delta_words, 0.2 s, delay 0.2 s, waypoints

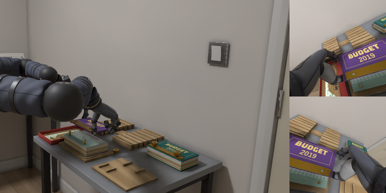R -141 377 1092, -10 98 18, 86 0 52, 50, tips 13 14 124, 24 79 126, 6 79 125, -10 40 66, -21 39 60. L -272 377 1250, 15 98 -13, -67 0 -74, 50, tips 14 -15 124, 24 -79 126, 6 -79 125, -10 -40 66, -21 -39 60. Base. Camera 482, 1 21 98, 100 -4 0

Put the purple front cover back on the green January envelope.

R left 10 down 18 near 6 tipleft 1 open 1t516498499i502500500m500500500r500500500l501500500 L down 18 near 18 tipnear 1 open 3t513503499i503500499m500500500r500500500l500501500 B500500500
